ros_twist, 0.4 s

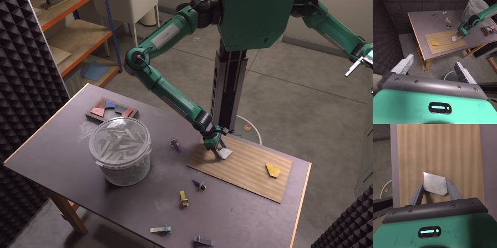R 562 -217 33, 24 46 -86, 88 -47 -1, 60. L 556 317 386, 34 -70 -62, -88 -47 5, 110. Base. Camera 1322 -503 1149, -65 10 -76, 15 99 0

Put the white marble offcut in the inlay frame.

right_twist: {linear: {x: -0.016, y: -0.025, z: 0.090}, angular: {x: 0.00, y: 0.01, z: -0.27}}
right_gripper: {position: 0.056}
left_twist: {linear: {x: 0.000, y: 0.000, z: 0.000}, angular: {x: 0.00, y: 0.00, z: 0.00}}
left_gripper: {position: 0.110}
cmd_vel: {linear: {x: 0.000, y: 0.000}, angular: {z: 0.000}}
